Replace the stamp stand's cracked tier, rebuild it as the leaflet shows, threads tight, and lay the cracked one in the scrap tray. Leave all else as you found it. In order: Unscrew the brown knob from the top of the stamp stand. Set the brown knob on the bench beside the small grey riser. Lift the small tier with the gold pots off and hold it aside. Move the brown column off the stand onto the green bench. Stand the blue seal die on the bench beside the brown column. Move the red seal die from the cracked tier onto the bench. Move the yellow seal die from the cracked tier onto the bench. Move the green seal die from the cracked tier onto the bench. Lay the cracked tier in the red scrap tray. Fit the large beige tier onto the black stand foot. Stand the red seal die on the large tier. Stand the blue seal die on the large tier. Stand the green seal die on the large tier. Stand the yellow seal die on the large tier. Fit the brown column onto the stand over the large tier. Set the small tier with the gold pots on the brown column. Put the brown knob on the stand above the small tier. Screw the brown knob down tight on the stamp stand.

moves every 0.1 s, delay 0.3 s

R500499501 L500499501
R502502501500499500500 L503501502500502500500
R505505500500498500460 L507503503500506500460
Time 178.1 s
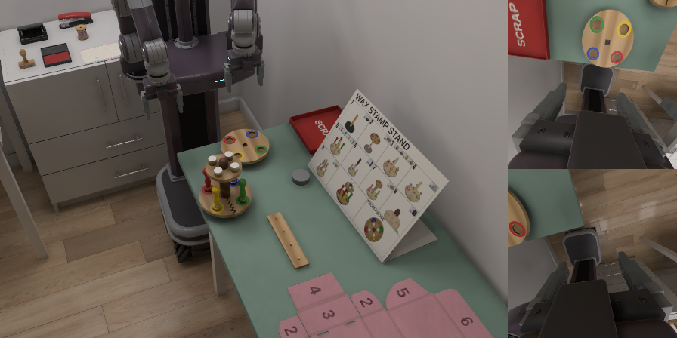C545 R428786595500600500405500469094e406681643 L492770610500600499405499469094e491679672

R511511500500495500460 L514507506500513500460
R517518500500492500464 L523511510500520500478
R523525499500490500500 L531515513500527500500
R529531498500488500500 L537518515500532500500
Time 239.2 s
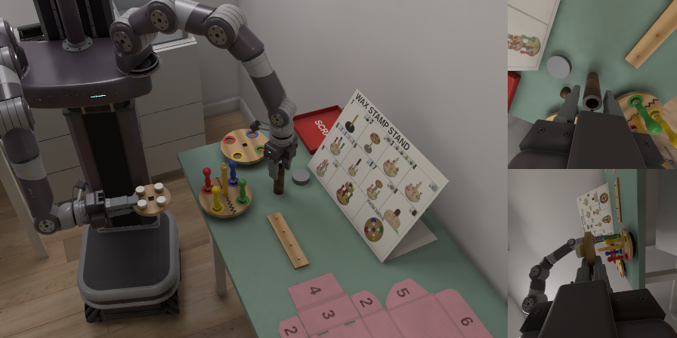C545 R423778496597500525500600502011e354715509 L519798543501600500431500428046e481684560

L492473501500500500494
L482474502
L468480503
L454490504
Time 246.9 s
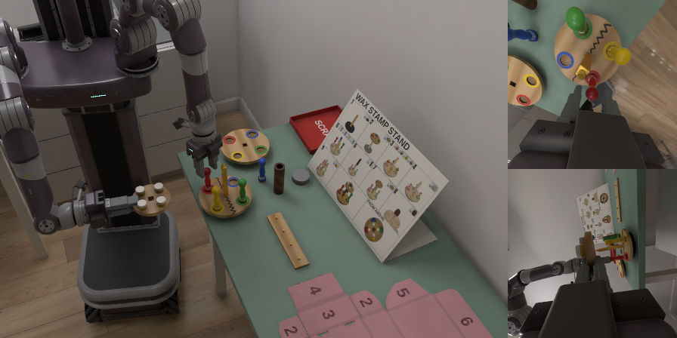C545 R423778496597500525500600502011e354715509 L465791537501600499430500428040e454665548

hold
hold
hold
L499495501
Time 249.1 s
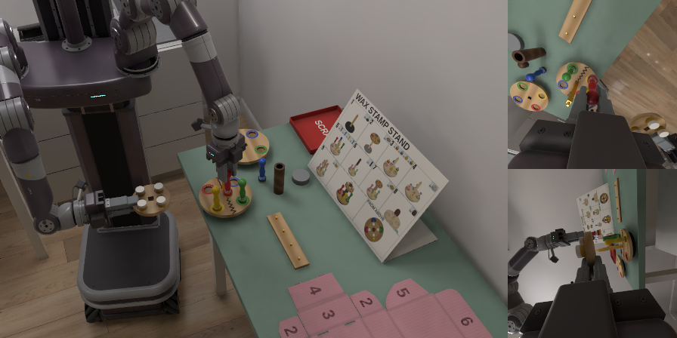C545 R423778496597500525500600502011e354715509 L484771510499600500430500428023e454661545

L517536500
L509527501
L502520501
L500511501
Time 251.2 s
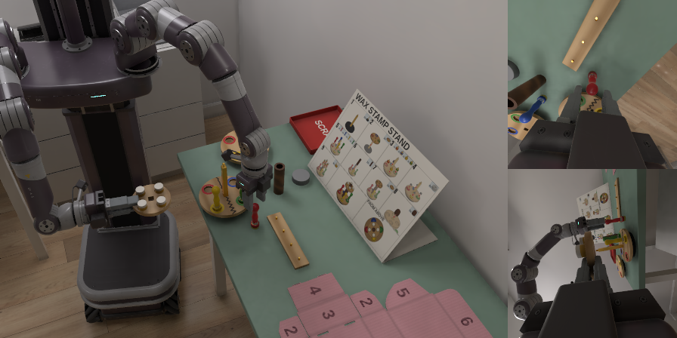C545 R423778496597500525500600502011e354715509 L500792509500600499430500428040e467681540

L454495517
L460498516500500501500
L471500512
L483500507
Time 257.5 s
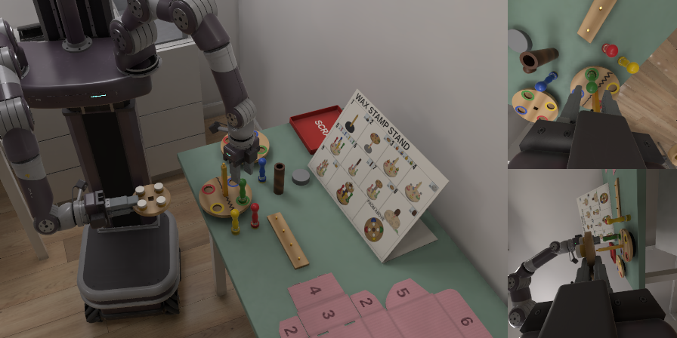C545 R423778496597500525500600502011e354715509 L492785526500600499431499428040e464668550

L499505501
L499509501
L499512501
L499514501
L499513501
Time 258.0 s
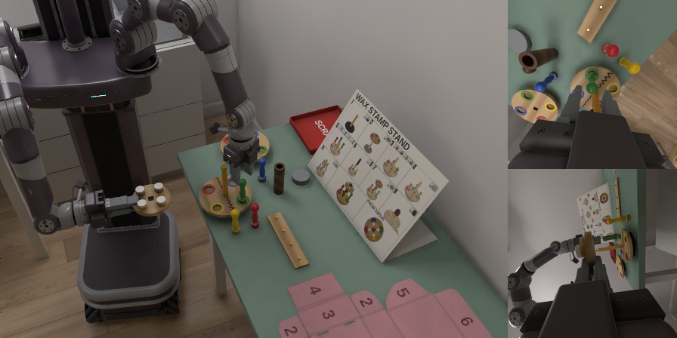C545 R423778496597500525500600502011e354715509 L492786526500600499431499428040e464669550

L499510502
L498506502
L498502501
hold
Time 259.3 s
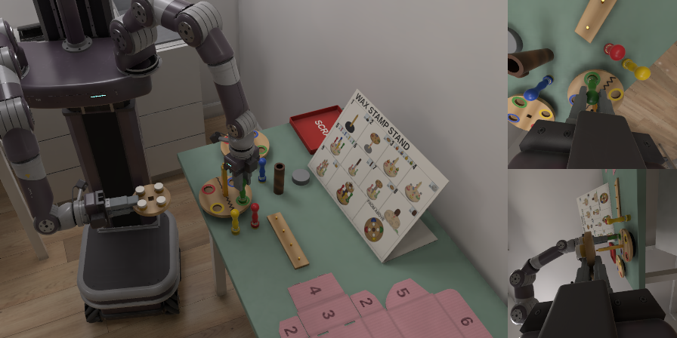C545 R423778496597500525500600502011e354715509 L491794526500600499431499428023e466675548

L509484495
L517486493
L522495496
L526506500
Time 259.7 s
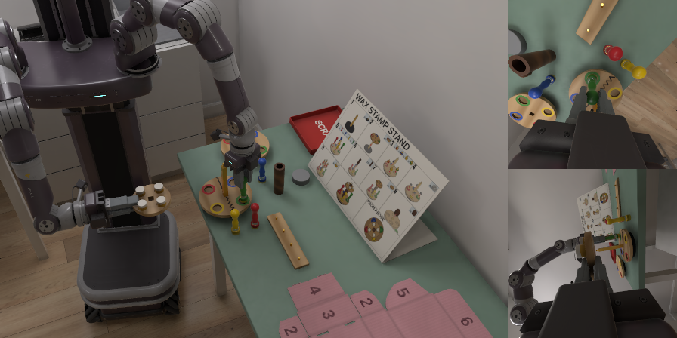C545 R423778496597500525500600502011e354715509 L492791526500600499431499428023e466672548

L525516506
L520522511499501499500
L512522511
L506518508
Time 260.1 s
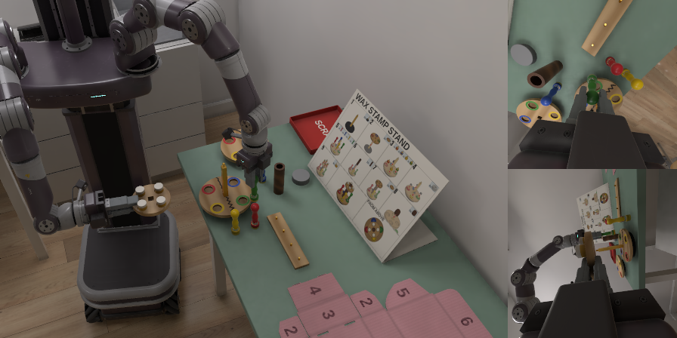C545 R423778496597500525500600502011e354715509 L500788524499600499431499428023e469675549

L502512505
L499506503
L499501501
hold
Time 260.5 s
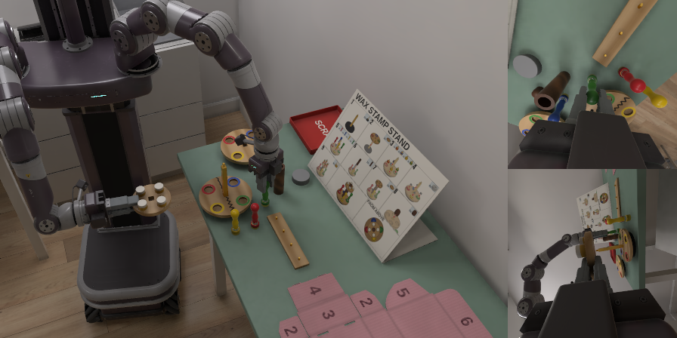C545 R423778496597500525500600502011e354715509 L509799528500600498430499428023e475684551

hold
L499499501500500500517
hold
hold
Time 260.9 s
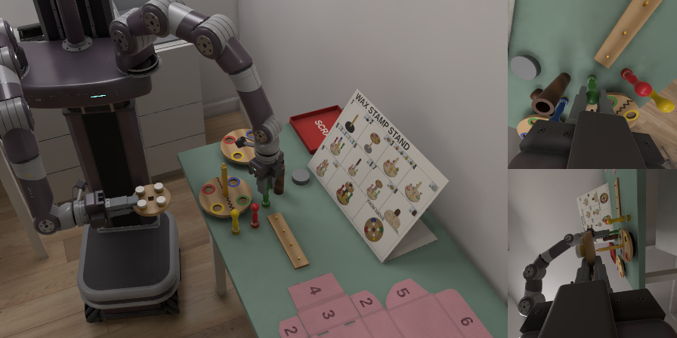C545 R423778496597500525500600502011e354715509 L509801528500600498430499428023e475685551

hold
L499498501
L499494501
L498489501
L498481501
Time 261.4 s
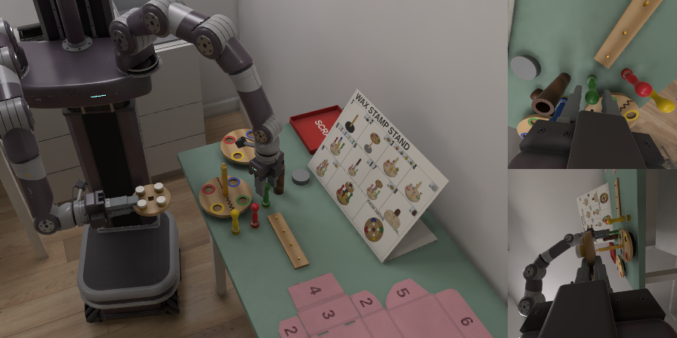C545 R423778496597500525500600502011e354715509 L509801528500600499430499428040e475685551

L498474502500498500540
L496473507498494501540
L494477512497488502540
L492485519495480503515
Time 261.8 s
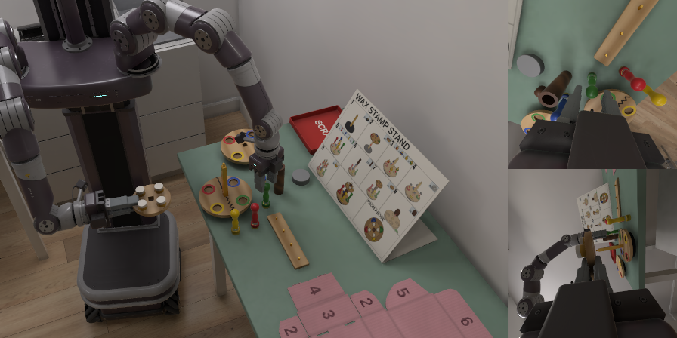C545 R423778496597500525500600502011e354715509 L509795528500600498430499428040e474682551

L489493525493474505500
L487499529491470507500
L486501530491468508500
L485502529492467510500
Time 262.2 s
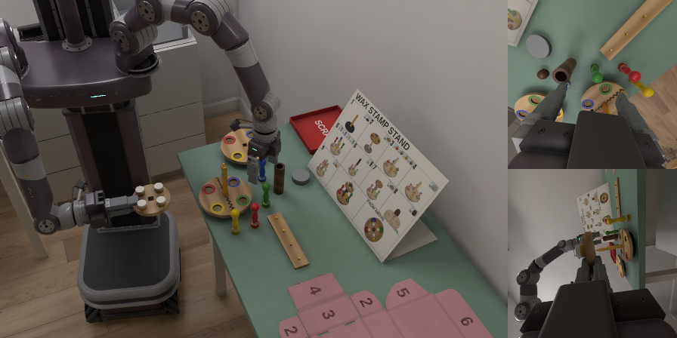C545 R423778496597499525500600502011e354715509 L506787534498600492449492414094e473672557

L485504526493467512500
L483507515493467513500
L480509503494467514500
L477512490495468515500
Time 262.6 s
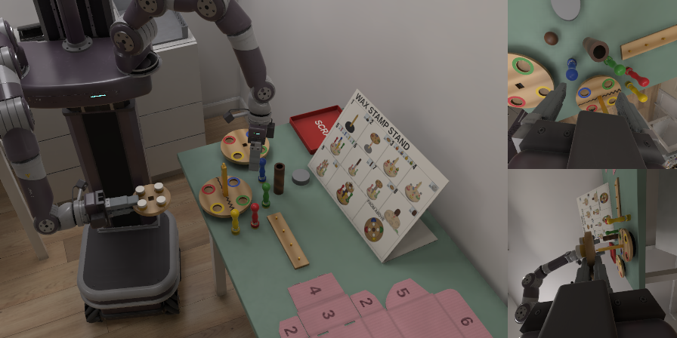C545 R423778496597500525500600502011e354715509 L500788547492597477497477403094e474670569

L475515480495469517500
L474516474495470518500
L475516473496471518500
L476515474497473518500
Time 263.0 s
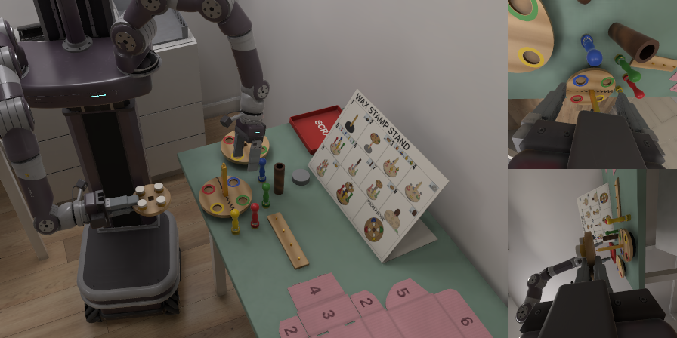C545 R423778496597500525500600502011e353715509 L492793546487592463549474417094e476674574

L478514477497476517500
L483511483497483514500
L488507489498489510500
L494503494499494505500
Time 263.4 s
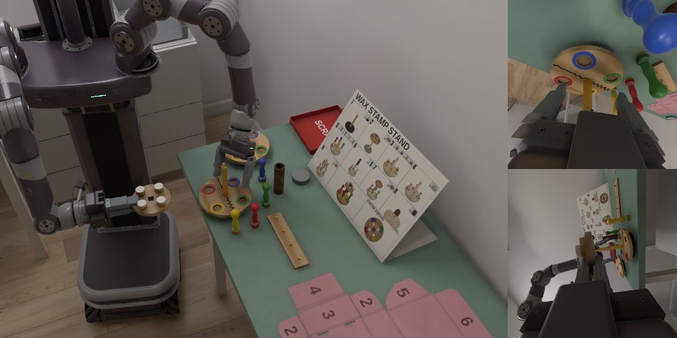C545 R423778496597500525500600502011e354715509 L481801534480585452584489447094e477683569

L497501498
hold
hold
hold
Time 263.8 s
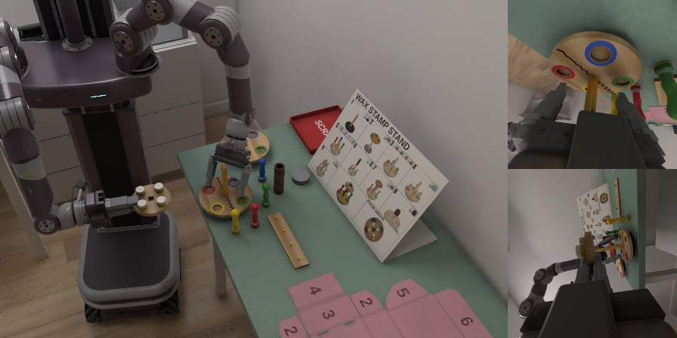C545 R423778496597500525500600502011e354715509 L478804530478582447592499460094e478689566

L499500501
L499502501
Re500501499 L499504501e504504497
L499506501501499499500
L499509502
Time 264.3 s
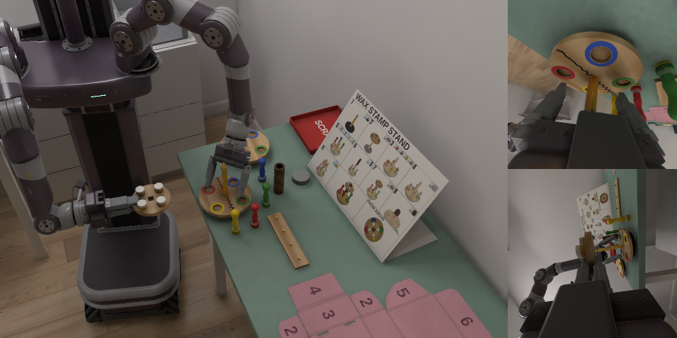C545 R423778496597500525500600502011e354715509 L478804530478582447592499460094e478689566

L499509502
L499507502
L499505501
L499504501
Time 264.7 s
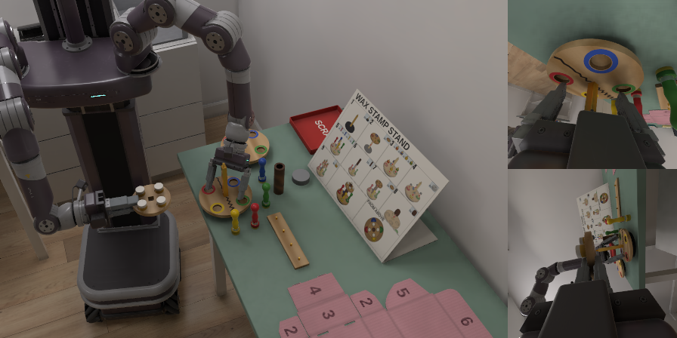C545 R423778496597500525500600502011e354715509 L478808530479582447592499461094e479692565

L499502501
hold
hold
hold
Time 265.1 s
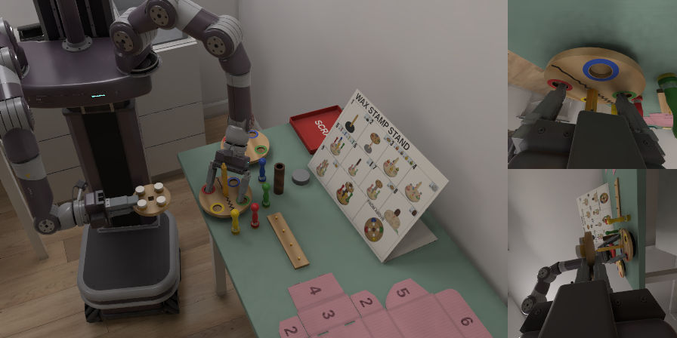C545 R423778496597500525500600502011e354715509 L477811530479582447592499461094e479695565

hold
hold
L500499500
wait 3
L499499501500500499460
L499499501500500499460
L499499500500500500460
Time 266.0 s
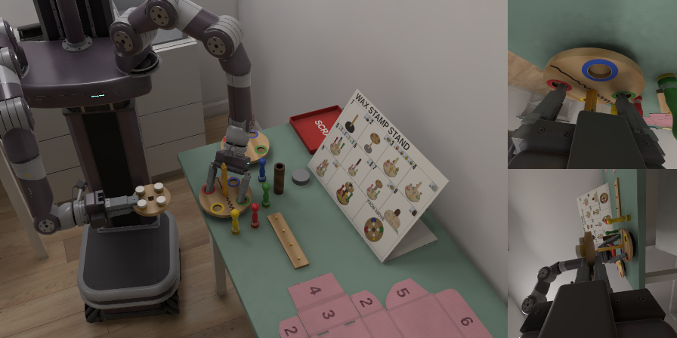C545 R423778496597500525500600502011e354715509 L478811530479582447592499461094e479695565

L500501499500500500490
L500500500500500500490
L500498500500500499490
L500494500
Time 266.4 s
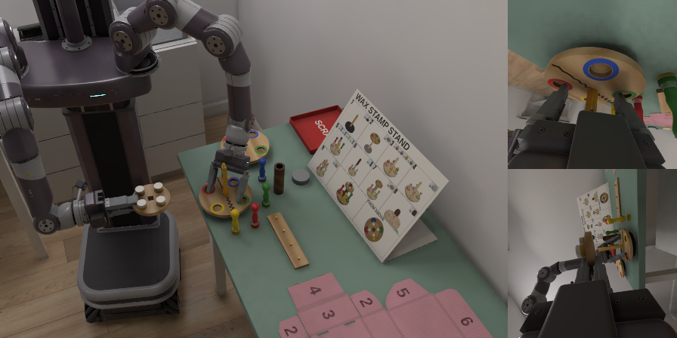C545 R423778496597500525500600502011e354715509 L477810530478582448592499461086e479694565

L500487500
L500479500
L500473500
L500469500
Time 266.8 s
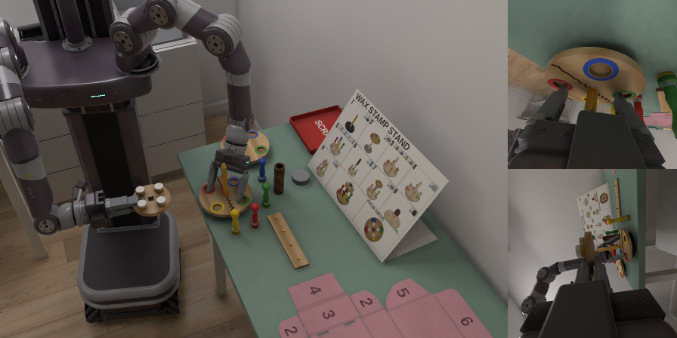C545 R423778496597500525500600502011e354715509 L478809530479583448592499461086e479693565

L499466500
L499465501
L499465501
L499465501
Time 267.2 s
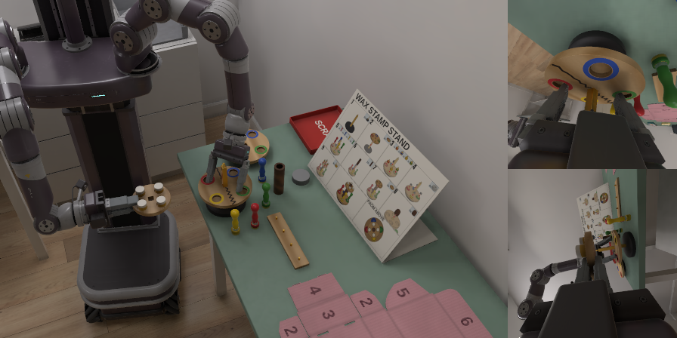C545 R423778496597499525500600502011e354715509 L478798530479583448592499461086e477684566

L499464501
L499464501
L500464502
L502468507499498500500
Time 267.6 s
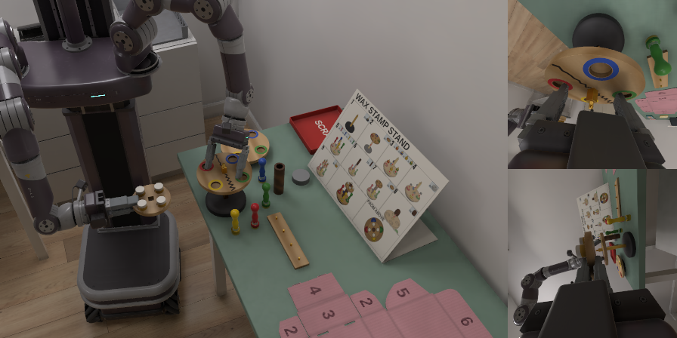C545 R423778496597499525500600502011e354715509 L478783530479583448592498461086e473671568

L504475514499496501500
L509485525500493501500
L515495536500489500500
L519503545500485500500
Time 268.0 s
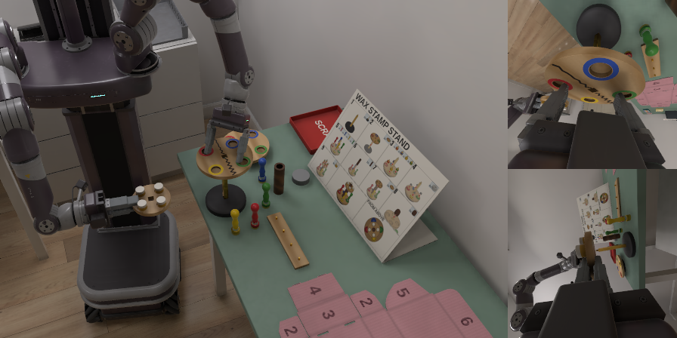C545 R423778496597499525500600502011e354715509 L479770532481582447593498463086e467658571

L521508551500484500500
L522510553500483500500
L522511553500483500500
L522511554501483500500
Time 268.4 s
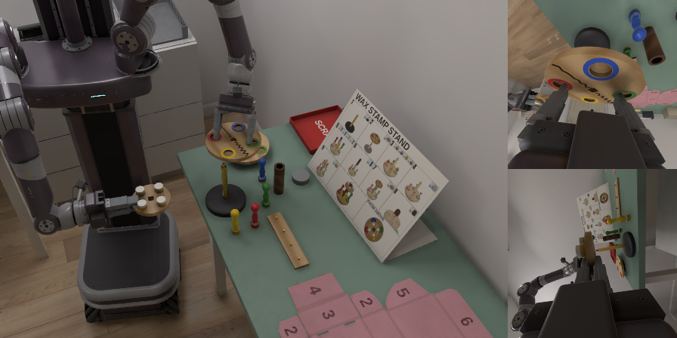C545 R423778496597500525500600502011e354715509 L486769548490582443598498480086e467656582

L523511554501482500500
L526512551501482500500
L531514546500483500500
L538516539500483499500
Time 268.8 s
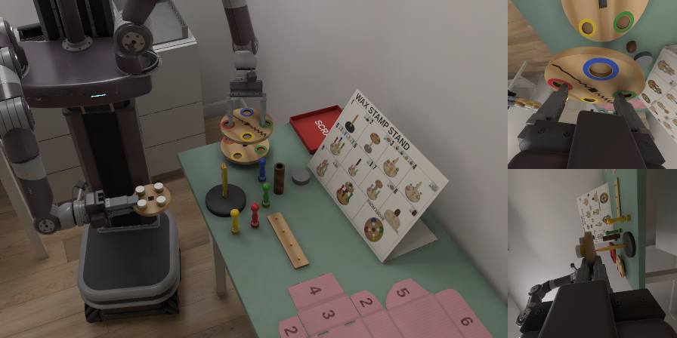C545 R423778496597500525500600502011e354715509 L496774571504582442600499505086e471660599

L546519532501482499500
L551520526501482499500
L553521523500482500500
L555521522500482499500
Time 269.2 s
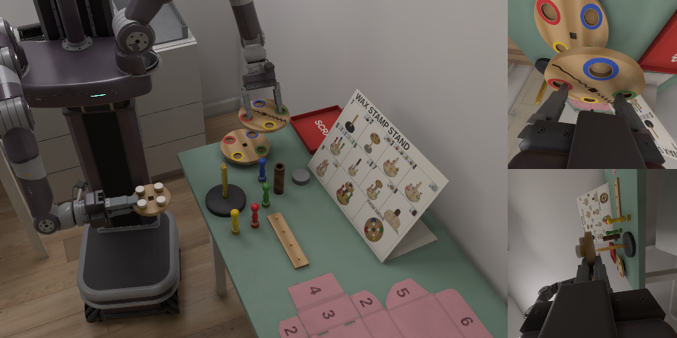C545 R423778496597500525500600502011e354715509 L510780589519581445595499531086e474668612

L555521522500482499500
L554521522500483499500
L554521522501483499500
L549522520501484499500
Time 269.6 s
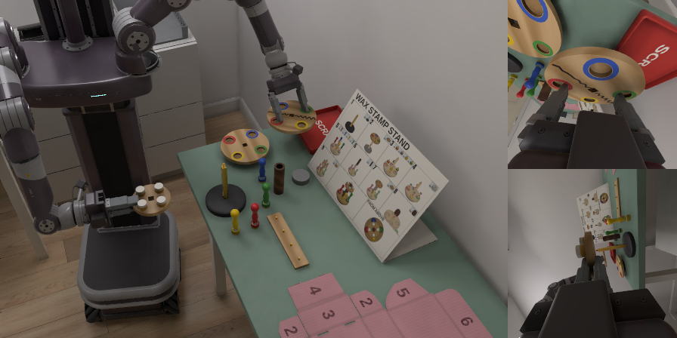C545 R423778496597500525500600502011e354715509 L534790599532581451584500554086e482681616

L539521516500487499500
L527518512500490499500
L515514507500494499500
L506508504500497499500
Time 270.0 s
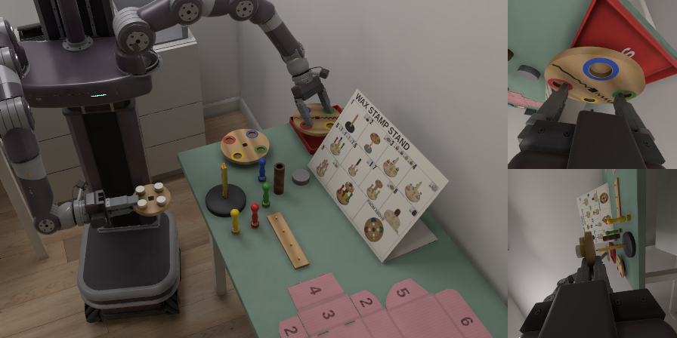C545 R423778496597500525500600502011e353715509 L556800608542582460569500572086e489698617

L501503501
L500500501
hold
hold
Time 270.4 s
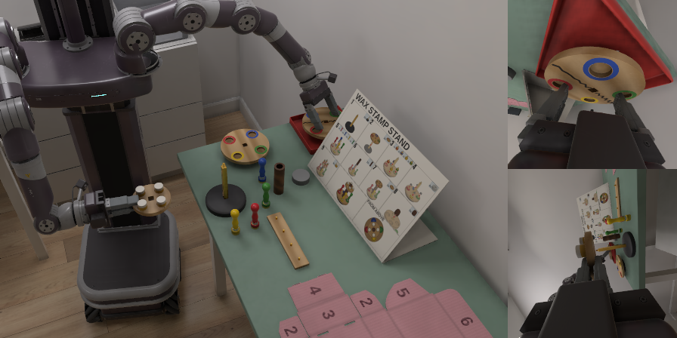C545 R423778496597500525500600502011e353715509 L562806611545581463564500577086e490709617

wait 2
L498499501
hold
L499500502
L499503503500499499500
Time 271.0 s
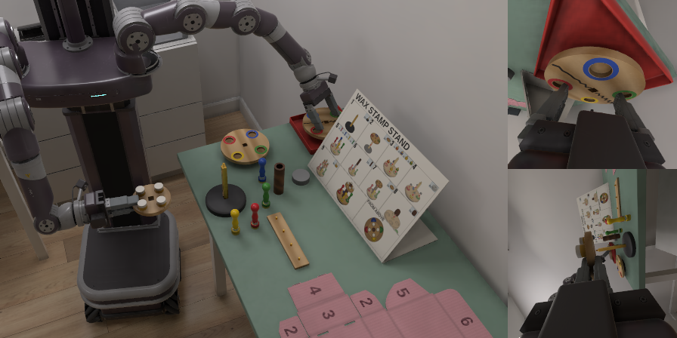C545 R423778496597500525500600502011e353715509 L562806611545581463564499577086e490710616

L498506503
L498509502
L499510501
L499509500
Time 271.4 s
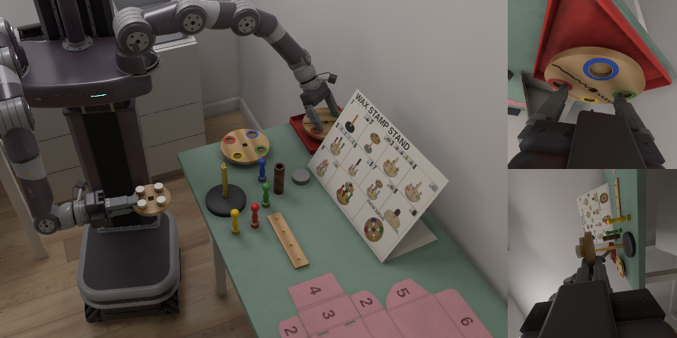C545 R423778496597500525500600502011e353715509 L562807612546581463563499578086e490711617

L498508500
L498504501
L498501501
hold
